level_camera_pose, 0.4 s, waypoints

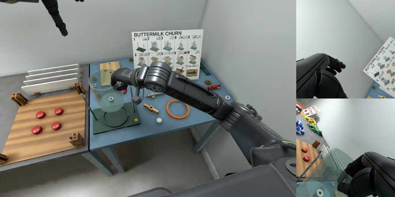R -118 396 363, -37 91 20, -78 -42 46, 0, tips 13 33 104, 20 43 105, 4 44 105, -9 36 47, -18 35 43. L -182 138 364, 11 91 41, -25 42 -87, 81, tips 13 10 103, 18 -89 104, 3 -90 105, -11 -90 102, -24 -88 86. Base. Camera 659, 0 79 62, 100 0 0
R470599341463591520422458546000t500500500i500500500m500500500r500500500l500500500 L454534341511591541475542413081t500500500i500500500m500500500r500500500l500500500 B500500500

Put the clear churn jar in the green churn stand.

R471621341463591520422458546000t506526486i496486493m499485490
